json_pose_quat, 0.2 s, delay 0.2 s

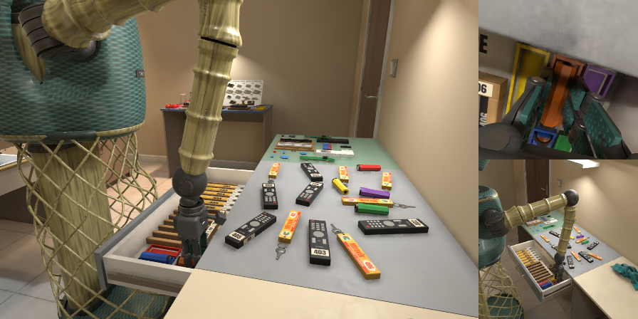R 469 -381 716, 0 0 -100, -15 -99 0, 24. Base. Camera 661 -1015 1214, -10 94 -31, 99 10 -1
{"arm": {"position": [0.469, -0.381, 0.716], "rotation": [0.000, 0.997, -0.077, 0.001], "gripper": 0.024}, "base": [0.000, 0.000, 0.000]}

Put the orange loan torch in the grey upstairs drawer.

{"arm": {"rotation": [0.000, 0.997, -0.076, 0.002], "gripper": 0.034}}
